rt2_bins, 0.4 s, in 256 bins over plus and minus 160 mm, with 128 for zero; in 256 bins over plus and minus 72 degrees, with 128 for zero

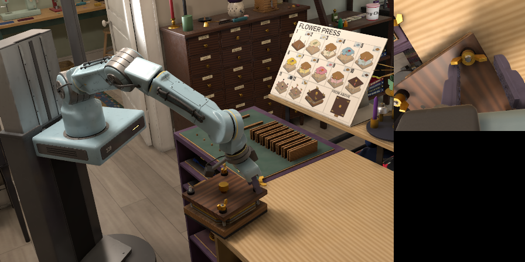R 750 -165 100, 24 22 -95, 69 -73 1, 42. Base. Camera 1143 -1206 788, -42 80 -42, 90 42 -10

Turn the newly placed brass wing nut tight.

0 134 128 125 128 128 129 107 128 128 128
